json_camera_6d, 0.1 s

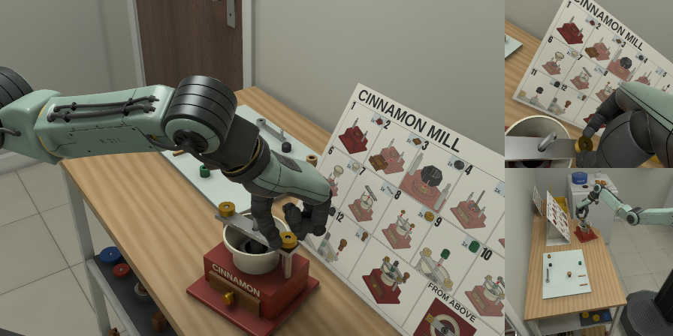R 50 97 793, 0 83 56, 94 -19 29, 8, tips 17 38 148, 23 78 150, 8 54 85, -14 51 74. Base. Camera 668, 0 -83 -55
{"arm": {"position": [0.050, 0.097, 0.793], "rotation": [-0.350, -0.521, 0.779, 0.937, -0.194, 0.291], "gripper": 0.008, "thumb": [0.017, 0.038, 0.148], "index": [0.023, 0.078, 0.150], "middle": [0.008, 0.054, 0.085], "ring": [-0.014, 0.051, 0.074]}, "base": [0.000, 0.000, 0.000]}

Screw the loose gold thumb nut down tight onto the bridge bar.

{"arm": {"position": [0.050, 0.096, 0.793], "rotation": [-0.349, -0.520, 0.779, 0.937, -0.193, 0.291], "gripper": 0.000, "thumb": [0.023, 0.044, 0.146], "index": [0.021, 0.073, 0.149], "middle": [0.008, 0.054, 0.084], "ring": [-0.014, 0.051, 0.074]}, "base": [0.000, 0.000, 0.000]}
